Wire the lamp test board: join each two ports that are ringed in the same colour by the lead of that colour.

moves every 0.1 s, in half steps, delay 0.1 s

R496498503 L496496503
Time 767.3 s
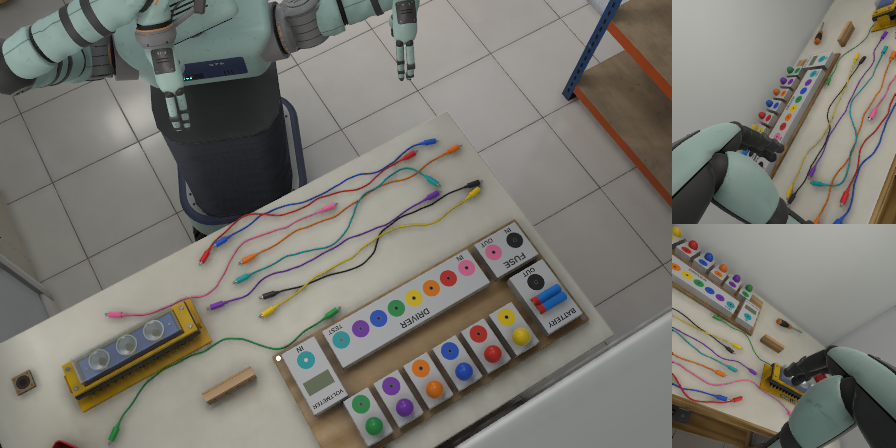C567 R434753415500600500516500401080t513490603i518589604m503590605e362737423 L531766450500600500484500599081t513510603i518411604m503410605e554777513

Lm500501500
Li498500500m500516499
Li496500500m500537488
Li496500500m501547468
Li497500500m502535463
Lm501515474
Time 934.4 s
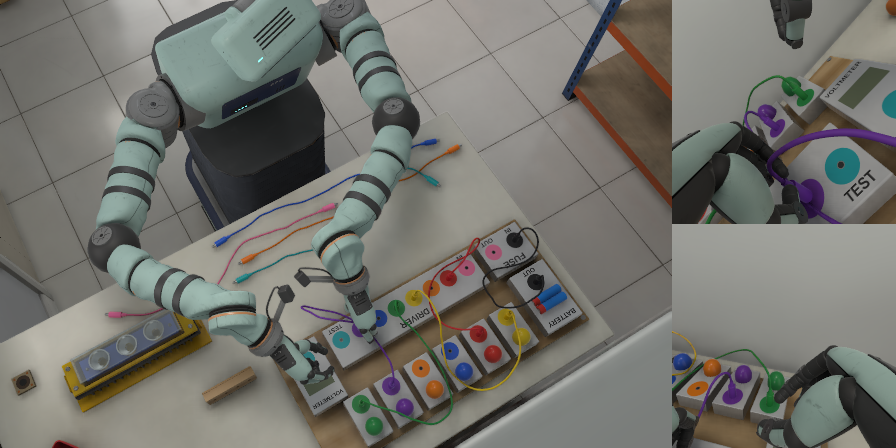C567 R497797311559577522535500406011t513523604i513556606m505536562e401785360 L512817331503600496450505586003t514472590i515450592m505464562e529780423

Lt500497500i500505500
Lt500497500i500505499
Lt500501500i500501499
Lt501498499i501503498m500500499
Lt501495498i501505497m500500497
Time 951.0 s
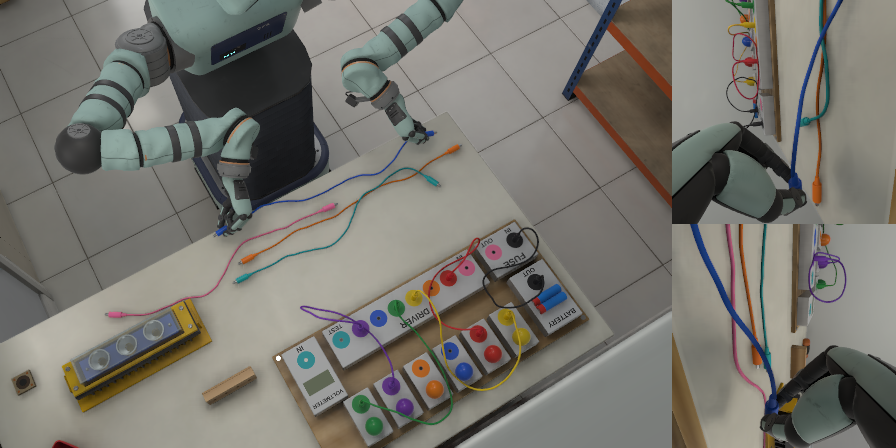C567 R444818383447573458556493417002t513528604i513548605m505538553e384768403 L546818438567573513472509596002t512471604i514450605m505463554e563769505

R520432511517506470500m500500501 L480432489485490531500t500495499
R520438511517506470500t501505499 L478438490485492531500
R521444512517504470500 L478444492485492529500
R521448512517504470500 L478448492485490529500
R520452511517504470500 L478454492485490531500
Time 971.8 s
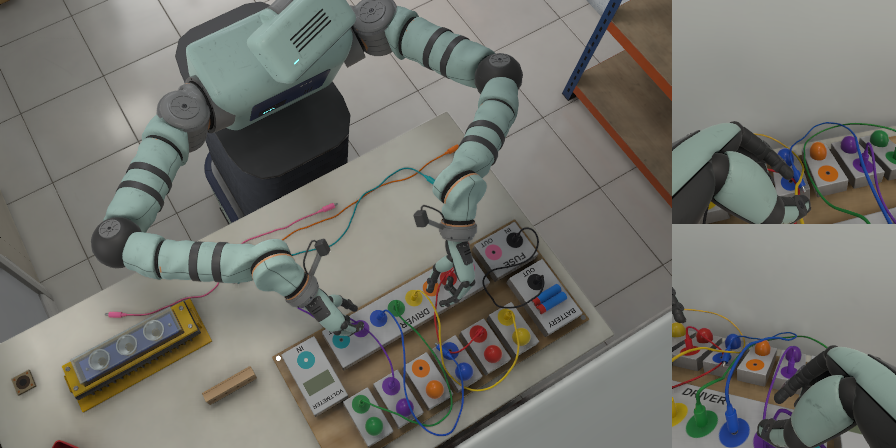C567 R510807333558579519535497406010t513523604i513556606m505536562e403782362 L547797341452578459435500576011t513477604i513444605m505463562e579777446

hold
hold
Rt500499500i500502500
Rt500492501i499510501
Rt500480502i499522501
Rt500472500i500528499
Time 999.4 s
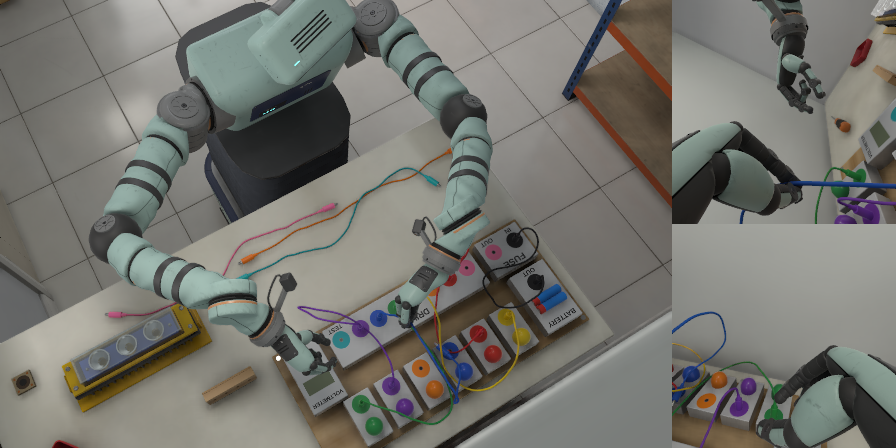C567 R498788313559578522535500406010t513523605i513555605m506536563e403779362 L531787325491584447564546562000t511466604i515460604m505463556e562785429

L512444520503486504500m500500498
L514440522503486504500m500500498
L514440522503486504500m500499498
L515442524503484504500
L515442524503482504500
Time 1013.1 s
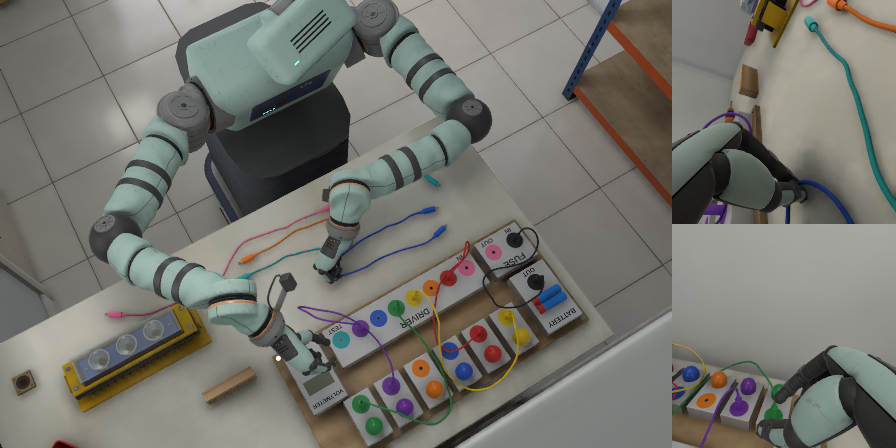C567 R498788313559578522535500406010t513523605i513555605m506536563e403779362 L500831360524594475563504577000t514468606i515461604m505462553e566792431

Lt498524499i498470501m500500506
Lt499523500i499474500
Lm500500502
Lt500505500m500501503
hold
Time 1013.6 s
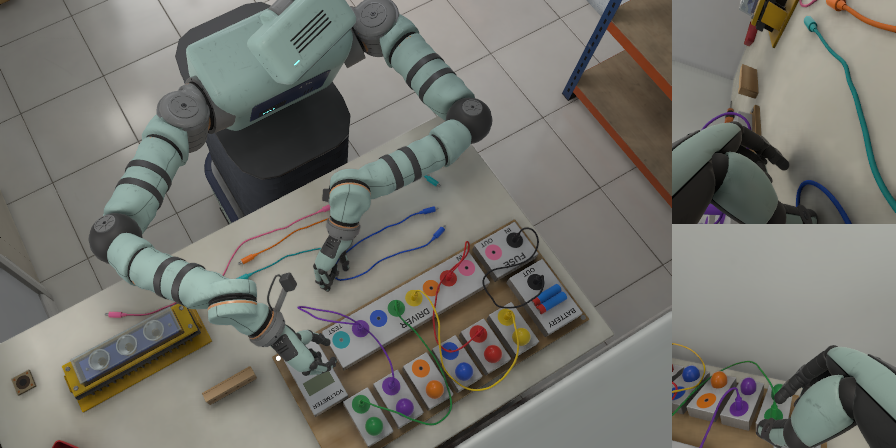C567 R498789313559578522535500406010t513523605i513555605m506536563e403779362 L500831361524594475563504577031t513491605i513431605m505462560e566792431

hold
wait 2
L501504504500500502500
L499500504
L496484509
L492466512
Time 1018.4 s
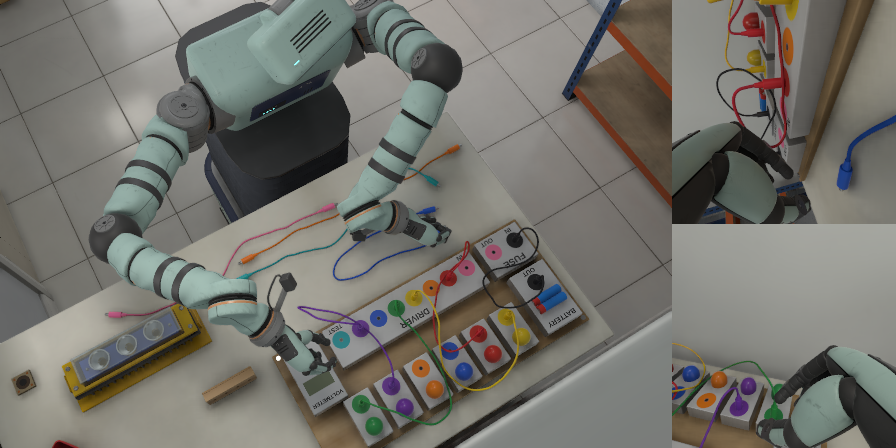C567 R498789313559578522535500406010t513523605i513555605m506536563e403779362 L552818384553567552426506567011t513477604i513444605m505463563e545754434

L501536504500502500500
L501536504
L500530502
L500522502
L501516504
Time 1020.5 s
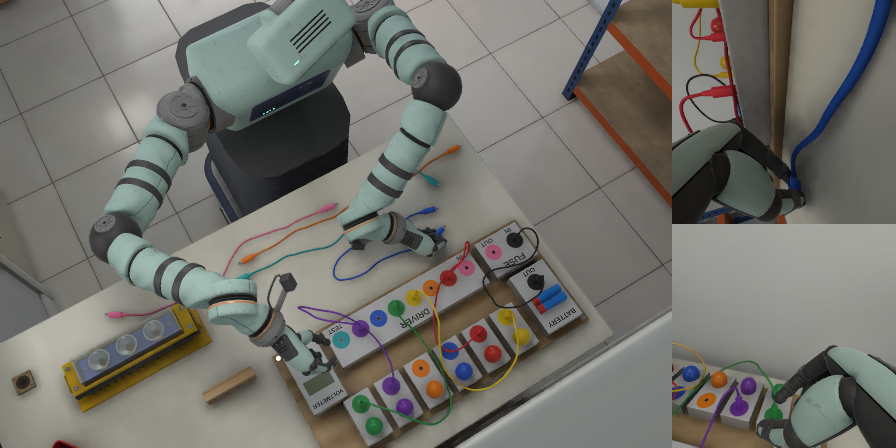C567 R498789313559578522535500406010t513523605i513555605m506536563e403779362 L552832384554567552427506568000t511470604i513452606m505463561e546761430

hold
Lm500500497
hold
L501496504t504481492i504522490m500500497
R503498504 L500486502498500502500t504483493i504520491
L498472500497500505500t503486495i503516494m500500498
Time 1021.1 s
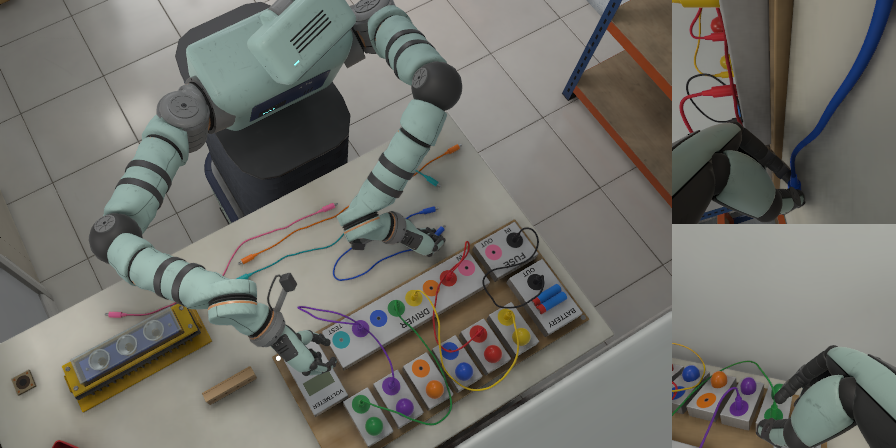C567 R498789313559578522535500406010t513523605i513555605m506536563e403779362 L552831384553567552427506568000t511470604i514452606m505463555e546761430

R505500505 L495452497495502505500t502492498i501510497m500499498
R505502507 L493432493493502507500t502493498i501508497
R505502507 L490422490492500510500t502493498e510476521
R505502505 L490420488488500512500i501507498m500500501
R505502505 L489418482486502515500
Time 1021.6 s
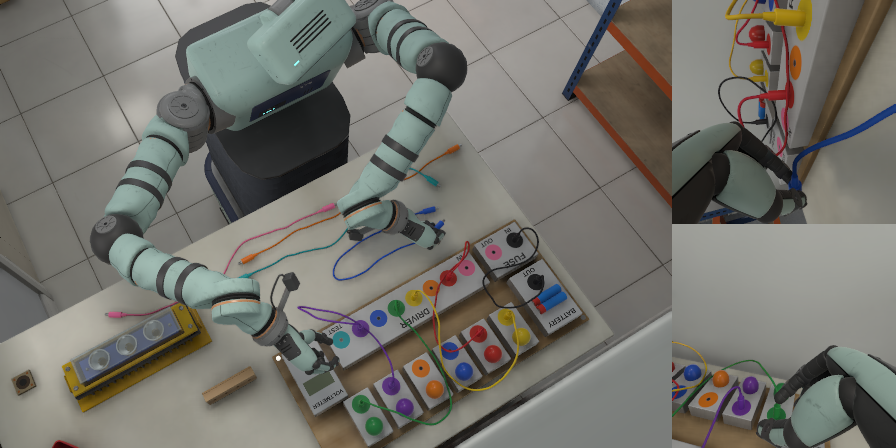C567 R499790314559578522535500406010t513523605i513555605m506536563e403779362 L550816381548574547427505568002t512472605i513452606m505462553e547754435

R505502505 L484416477483502517500t501493498m500501502
R503502506 L481420473480502522500
R505502505 L478424469478504524500
R505502505 L478438467476504525500t501492498i502509497
R505502505 L477450466474504527500t501491497i502510496m500500499
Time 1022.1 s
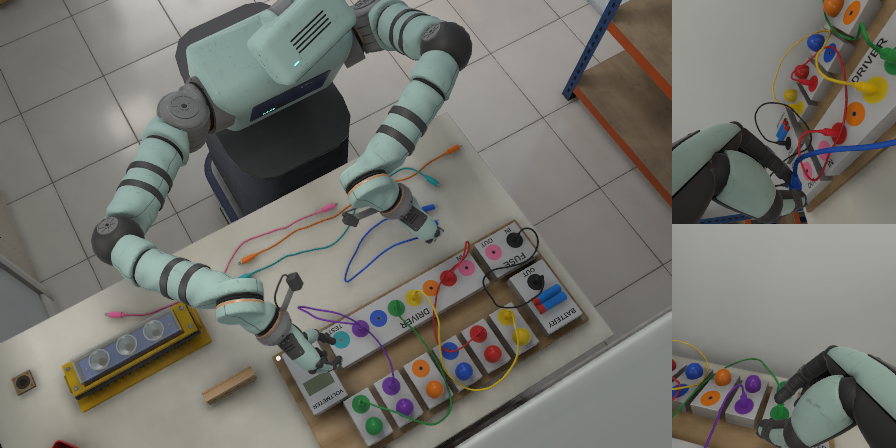C567 R500791314559578522535500406010t513523605i513555605m506536563e404780362 L545797373535588533428503569002t512471605i513451606m505463555e549747441

R505502505 L477460466474504527500t501489497i502511496
R505502505 L477470466476504527500t501488496i501511496m500499498
R505502507 L477480466476502527500t502486496i502512496
R505502507 L477486466474502527500t502486495i502513495
R505502505 L477492466474504527500
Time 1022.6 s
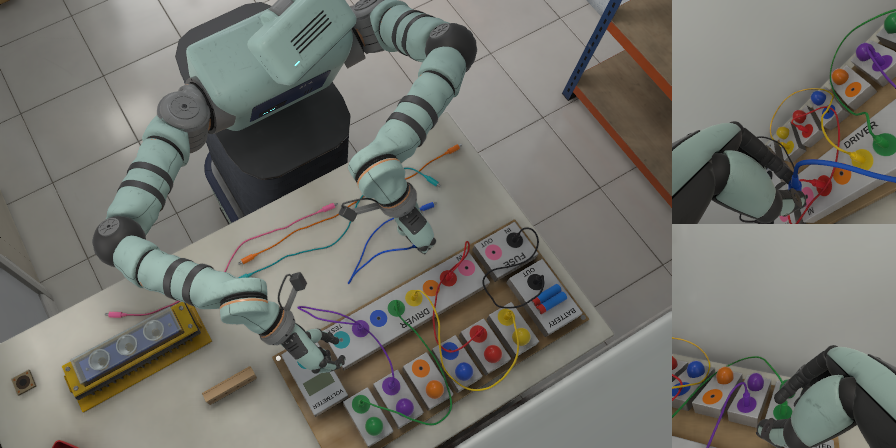C567 R502793315559578522535500406010t513523605i513555605m506536563e404780362 L537787361509599508429500571001t511471604i514452606m505462553e551749441

R505502505 L479496465474504527500
R505502505 L478500467474504527500
R505502505 L478504467474504527500
R505502507 L480510467474502527500
R505502507 L480514469474502527500
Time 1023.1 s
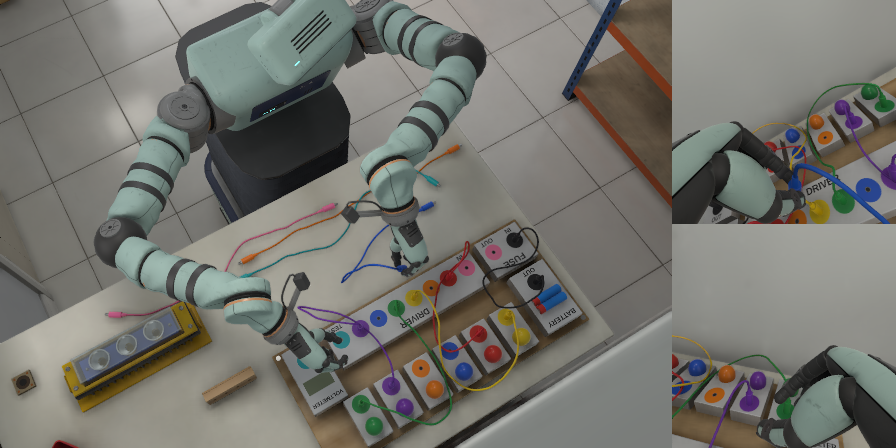C567 R503795315559578522535500406010t513523605i513555605m506536563e405781361 L529788349483597485432499573001t511471604i514452606m505462553e556754440

R505502505 L480520471474504527500
R505502505 L481528473474504527500
R505502505 L485540474474502527500
R505502505 L486552478476502527500
R507502505 L490558488480504522500
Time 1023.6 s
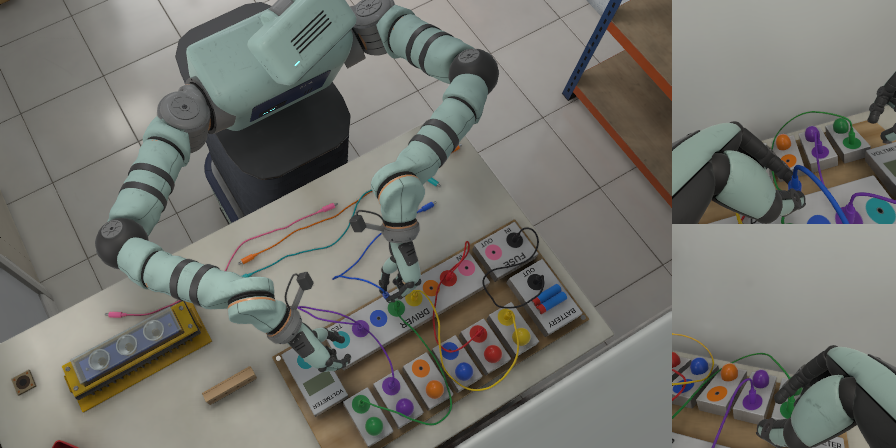C567 R504796316559578522535500406010t513523605i513555605m506536563e405781361 L523797340459584464434500575001t511471604i514452606m505462553e564763438

R505502505 L495556495484504515500t503489497i502511496
R503500506 L498540498490502510500t503493498i501507497
R503498506 L498524502495500507500i501506498m500500501
L499510504t502493498
Lm500501502
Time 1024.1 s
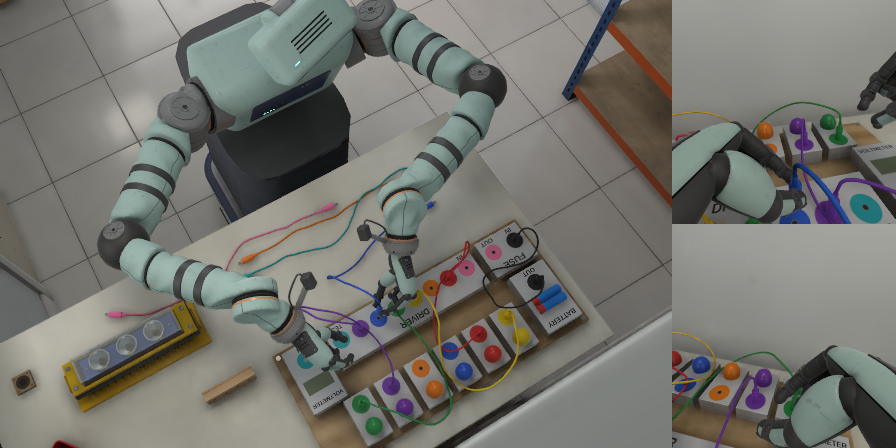C567 R505797316559578522535500406010t513523605i513555605m506536563e406782361 L522808338449574457435500576002t512471604i514452606m505462553e570774438

hold
hold
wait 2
R498496502
hold
hold
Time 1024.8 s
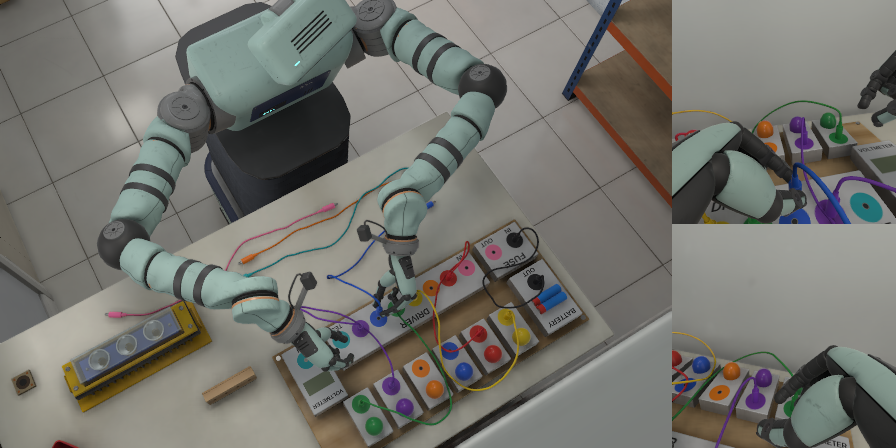C567 R505797316559578522535500406010t513523605i513555605m506536563e406782361 L522808338449574457435500576002t512471604i514451606m505463555e570774438

hold
L502506502498500498500
L502516502
L500518502
L500518502
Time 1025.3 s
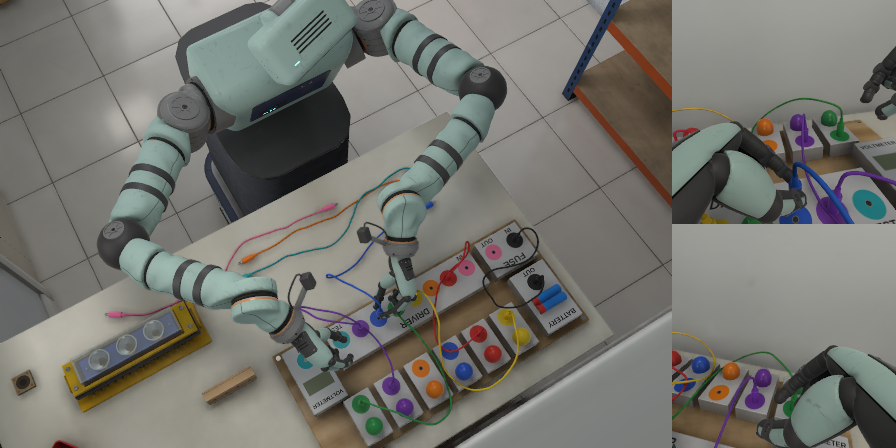C567 R505797316559578522535500406010t513523605i513555605m506536563e406782361 L522811338449574456435501576002t512471604i514451606m505463555e570776438

L501516504
L501514504
L501510504
L501506504t502492498i501509497
L503506504t502491498i501510497m500500499
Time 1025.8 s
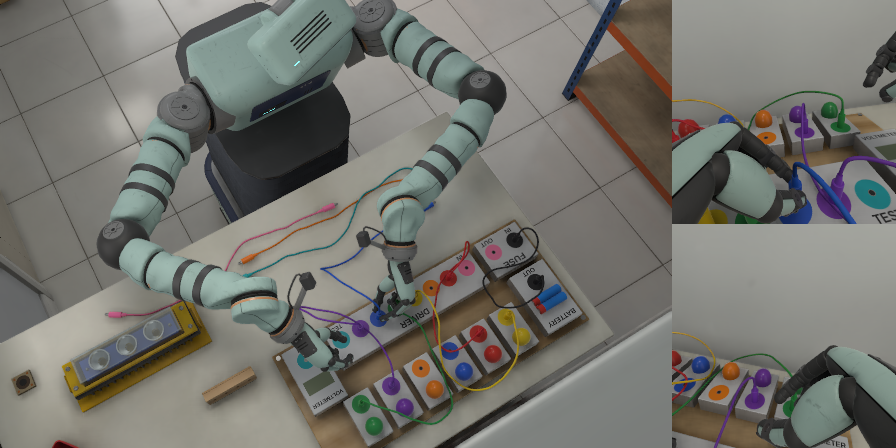C567 R505797316559578522535500406010t513523605i513555605m506536563e406782361 L522815337450575456435501576002t512471604i514451606m505463555e570778437

L503508504t502490497i501511496m500499499
L501506504500500500500t502488497i502512496m500499498
L501506504t502487496i502513495
Li502514495
Lt501486496
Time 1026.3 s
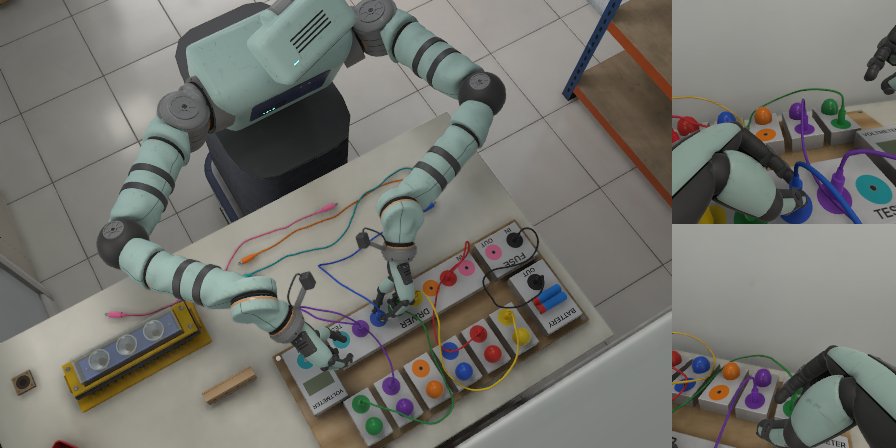C567 R505797316559578522535500406010t513523605i513555605m506536563e406782361 L522817338450575457435501576002t513471605i514452606m506462553e570779437

hold
hold
hold
L503506504t502480492i503520491
L505510503t503477490i504523489
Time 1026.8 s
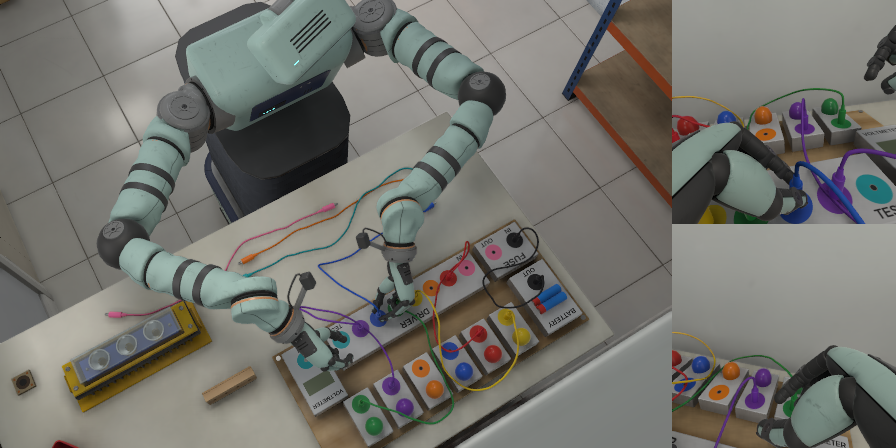C567 R505797316559578522535500406010t513523605i513555605m506536563e406782361 L522817338450575457435501576001t513471605i514452606m506462553e570779437

L505514503
L502516502
hold
hold
R502498502
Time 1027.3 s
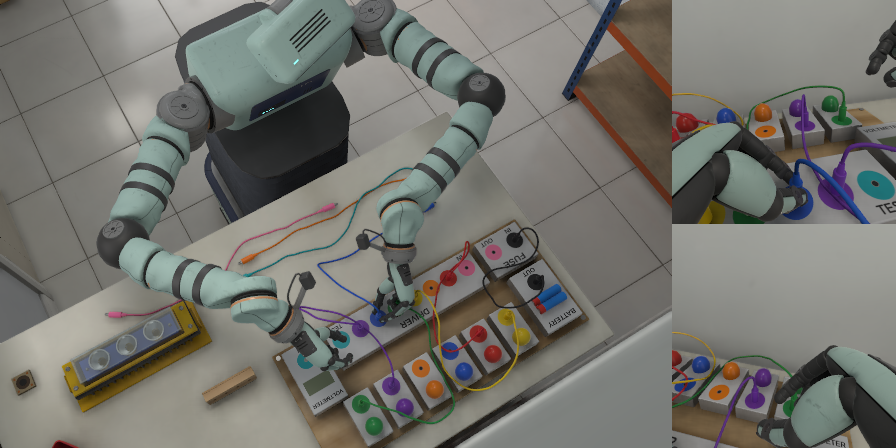C567 R505797316559578522535500406010t513523605i513555605m506536563e406782361 L522818338450575456435501576001t514470605i514452606m506462553e571780437

L503506504
hold
hold
L503502504
L503500504
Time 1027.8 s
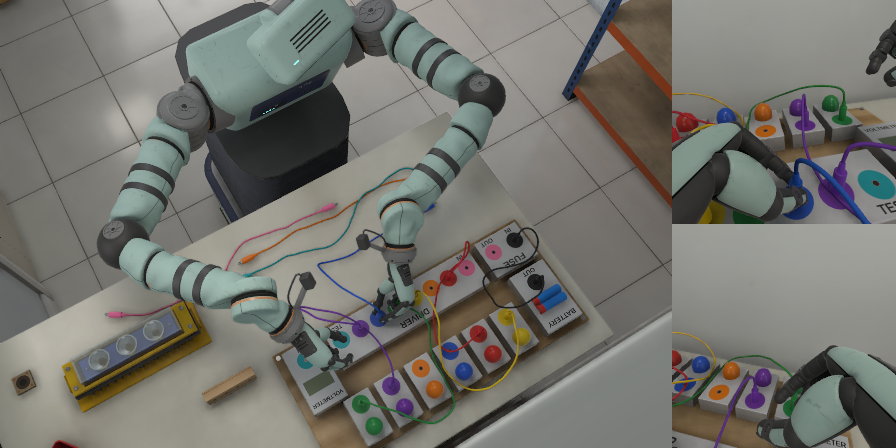C567 R505797316559578522535500406010t513523605i513555605m506536563e406782361 L522819338450575456435501576001t514470605i514452606m506462553e571780437

L502498502
L503496504
Lt501484494i503516493m500500502
L503496504t500496498i500503498m500501504
L503494504t500505500i499493500m500500507
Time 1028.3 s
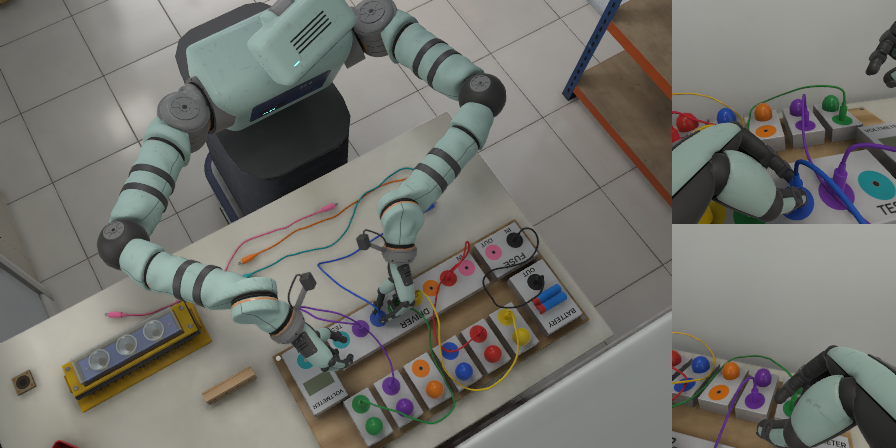C567 R505797316559578522535500406010t513523605i513555605m506536563e406782361 L522818338450575457435501576001t513471605i516452606m506462554e571780437

L503492504t500506500i497492500
L505488507t500506500i498492499m499500507
L510482510t500503500i499496500m499500507
L515466516502500498500i499499500m499500505
L518448519503500495500
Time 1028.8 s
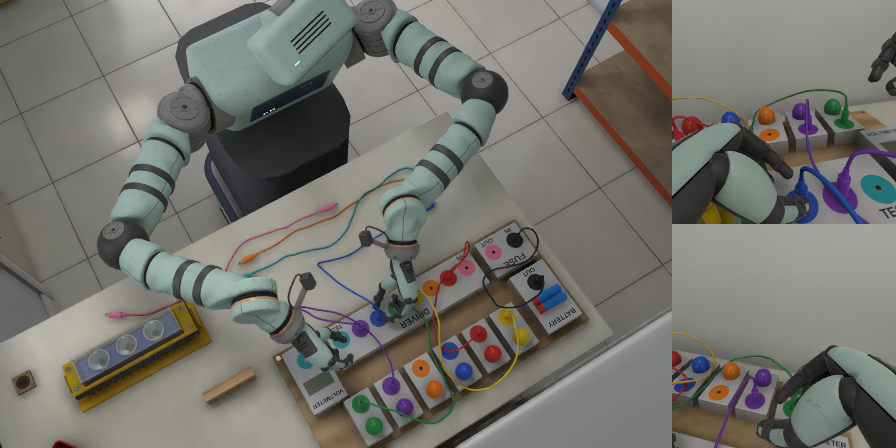C567 R505797316559578522535500406010t513523605i513555605m506536563e406782361 L524815339450575457435501576012t513477604i513443605m505463565e572779438

L515430516506500491500i500501500m500500501
L508420513510500486500m500500499
L508428519514500479500t500499500
L508446531520502474500m500500498
L510464541521502472500m500500498e479456508
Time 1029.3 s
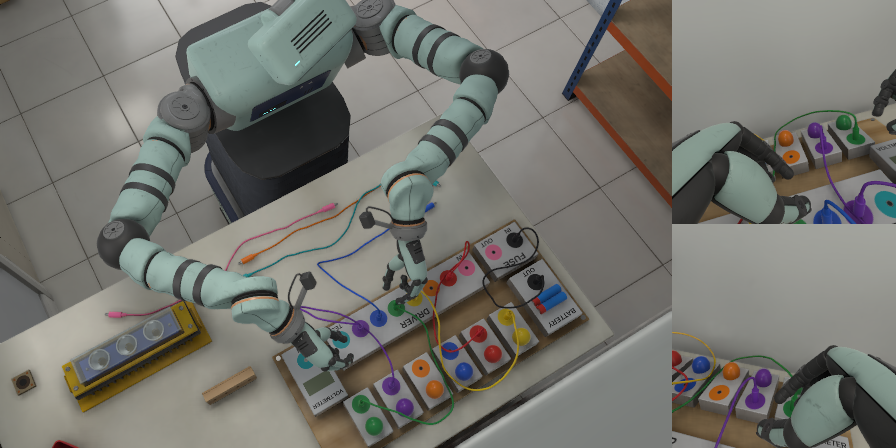C567 R505797316559578522535500406010t513523605i513555605m506536563e406782361 L527798343461585465436503577011t513477604i513444605m505463565e569767441

L515478546519500472500
L515486550519500472500
L516494552521500472500
L516498554521500472500
L516500554521500472500
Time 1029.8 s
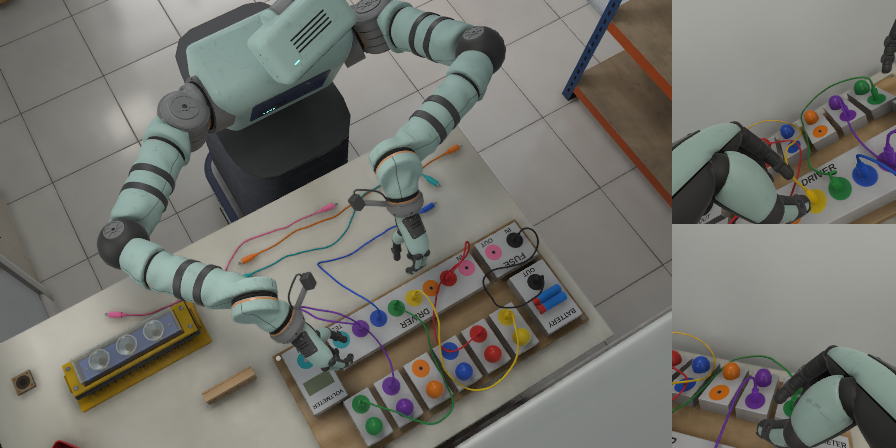C567 R505797316559578522535500406010t513523605i513555605m506536563e406782361 L532794357486597483437505578011t513477604i513444605m505463563e566756445

L516502556521500472500
L516504556521500472500
L516506556521500472500
L516508556521500472500
L516512556521500472500
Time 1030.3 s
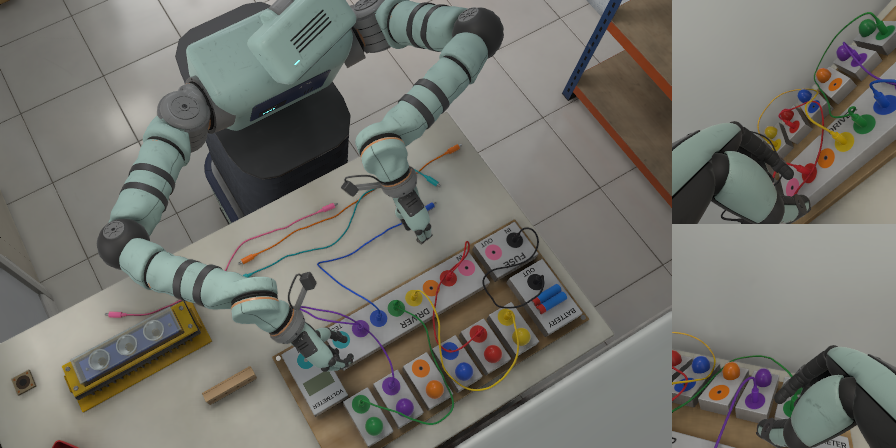C567 R505797316559578522535500406010t513523605i513555605m506536563e406782361 L538796372513599502439507579011t513477604i513444605m505463563e564749450

L516514554523500471500
L516516552521502472500
L514520552521502472500
L513524550521500472500
L513530548521500472500
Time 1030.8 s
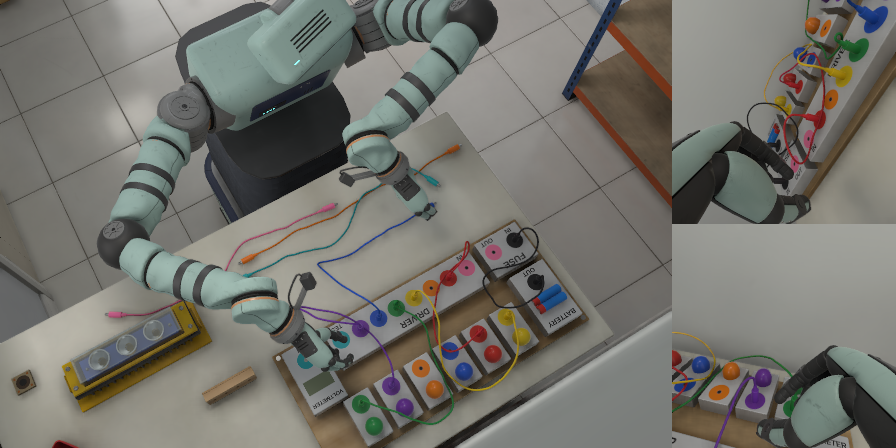C567 R505797316559578522535500406010t513523605i513555605m506536563e406782361 L543801387539590521442507581011t513477604i513444605m505463563e560744453

L512538543522500474500
L511544539522500474500
L510550531518500474500
L506552523514500479500
L503540514510500486500
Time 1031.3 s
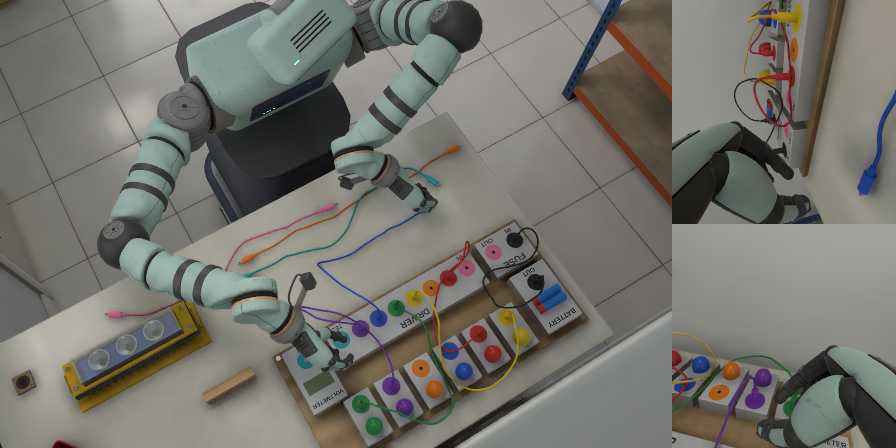C567 R505797316559578522535500406010t513523605i513555605m506536563e406782361 L546812397559573535444506582011t513477604i513444605m505463563e553742448

L499524506505500493500
L501510504
hold
L500498502
hold
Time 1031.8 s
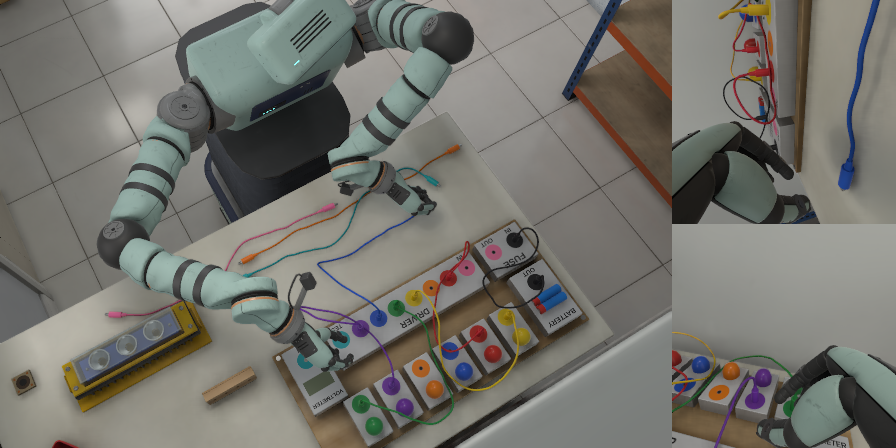C567 R505797316559578522535500406010t513523605i513555605m506536563e406782361 L547818399564567538444506583011t513477604i513444605m505463563e549744444

hold
hold
L501508504502500498500
L499520504503502495500
L498530502505504493500
L498538502505504493500
